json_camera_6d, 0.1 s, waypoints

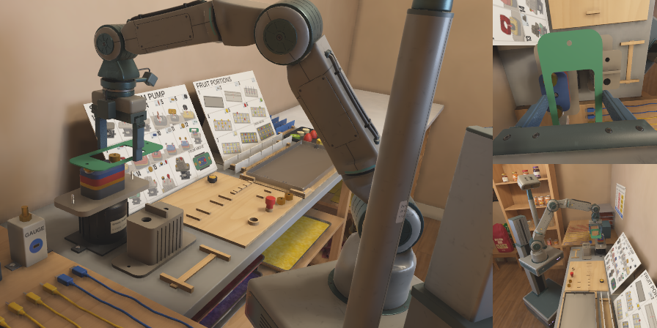R -272 -31 964, -9 93 36, 86 25 -44, 91. Base. Camera 563, 9 -93 -35
{"arm": {"position": [-0.272, -0.031, 0.964], "rotation": [0.497, -0.271, 0.824, 0.863, 0.249, -0.439], "gripper": 0.091}, "base": [0.000, 0.000, 0.000]}

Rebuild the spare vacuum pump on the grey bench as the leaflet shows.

{"arm": {"position": [-0.304, -0.040, 0.978], "rotation": [0.497, -0.269, 0.825, 0.863, 0.254, -0.437], "gripper": 0.081}, "base": [0.000, 0.000, 0.000]}
